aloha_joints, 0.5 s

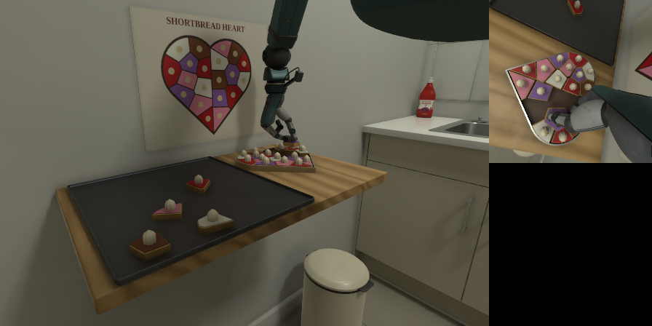R joints 27 66 80 34 -87, 521 -273 57, -31 -52 -80, 40 69 -60, 0, tips 47 37 122, 20 45 119, 5 40 64. Torso joints 841. Base. Camera 26 406 234, 68 -68 -30, -71 -71 -1
[0.472, 1.155, 1.403, 0.586, -1.515, 0.00, 0.047, 0.037, 0.122, 0.020, 0.045, 0.119, 0.005, 0.040, 0.064, 0.841, 0.000, 0.000, 0.000]

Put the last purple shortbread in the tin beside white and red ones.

[0.472, 1.178, 1.381, 0.586, -1.497, 0.00, 0.045, 0.038, 0.122, 0.020, 0.045, 0.118, 0.005, 0.040, 0.064, 0.841, 0.000, 0.000, 0.000]
